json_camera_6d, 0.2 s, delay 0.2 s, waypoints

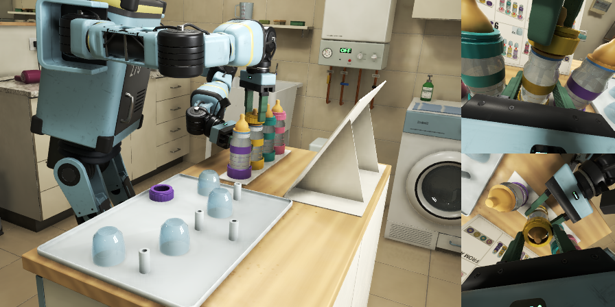R 69 -110 1176, -4 95 31, -50 -29 82, 57. L 68 -27 1202, 83 36 -42, -52 25 -82, 57. Base. Camera 416, 5 -95 -31
{"right": {"position": [0.069, -0.110, 1.176], "rotation": [-0.866, 0.119, -0.485, -0.498, -0.291, 0.817], "gripper": 0.057}, "left": {"position": [0.068, -0.027, 1.202], "rotation": [0.194, -0.898, -0.395, -0.523, 0.246, -0.816], "gripper": 0.057}, "base": [0.000, 0.000, 0.000]}

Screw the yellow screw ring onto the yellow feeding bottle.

{"right": {"position": [0.067, -0.087, 1.184], "rotation": [-0.867, 0.110, -0.486, -0.496, -0.284, 0.821], "gripper": 0.047}, "left": {"position": [0.068, -0.027, 1.203], "rotation": [0.198, -0.901, -0.385, -0.520, 0.237, -0.821], "gripper": 0.047}, "base": [0.000, 0.000, 0.000]}
